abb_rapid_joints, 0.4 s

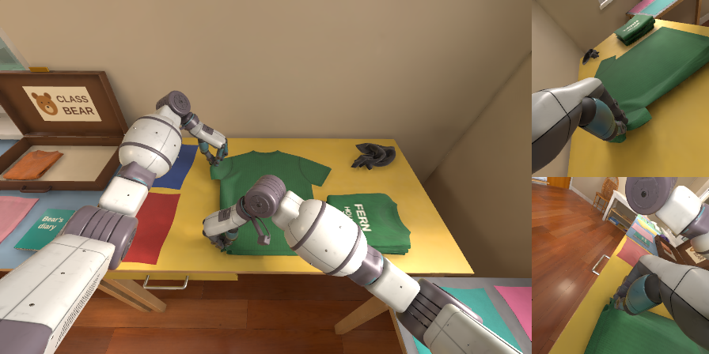R joints 53 21 -52 111 56 -73 -29, 509 132 781, 1 7 -100, 1 100 7, 0, tips 20 49 154, 29 64 155, 6 62 153. L joints 72 19 -22 59 63 -94 -77, 841 201 809, 1 5 -100, 0 100 5, 0, tips 20 -48 153, 31 -61 154, 5 -60 154. Torso joints 465. Base. Head 0 48. Camera 202 0 1423, 67 0 -74, 0 -100 0
T_ROB_R: MoveAbsJ [52.5,21.3,-52.4,111.3,56.4,-72.8,-29.3], vmax, fine, tool0;
T_ROB_R: g_MoveTo 0.0;
T_ROB_R: Set_thumb [19.9,49.5,153.8];
T_ROB_R: Set_index [29.3,64.5,155.4];
T_ROB_R: Set_middle [6.0,62.1,153.5];
T_ROB_L: MoveAbsJ [72.0,18.8,-22.5,59.5,63.0,-94.0,-76.8], vmax, fine, tool0;
T_ROB_L: g_MoveTo 0.0;
T_ROB_L: Set_thumb [19.6,-47.6,153.2];
T_ROB_L: Set_index [30.8,-60.8,154.4];
T_ROB_L: Set_middle [5.1,-59.7,154.0];
Set_torso [465.4];
Set_base [0.0,0.0,0.0];
Set_head [0.1,48.0];

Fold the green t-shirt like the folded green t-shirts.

T_ROB_R: MoveAbsJ [51.4,23.7,-49.6,113.3,60.8,-70.8,-31.3], vmax, fine, tool0;
T_ROB_R: Set_thumb [26.0,86.1,137.1];
T_ROB_R: Set_index [28.4,38.8,143.8];
T_ROB_R: Set_middle [6.7,53.6,148.9];
T_ROB_L: MoveAbsJ [73.9,16.8,-24.8,63.7,60.4,-96.2,-70.2], vmax, fine, tool0;
T_ROB_L: g_MoveTo 0.6;
T_ROB_L: Set_thumb [25.4,-82.4,138.0];
T_ROB_L: Set_index [28.2,-37.7,143.5];
T_ROB_L: Set_middle [6.9,-49.1,148.4];
Set_base [0.2,0.0,0.0];
Set_head [0.2,48.0];
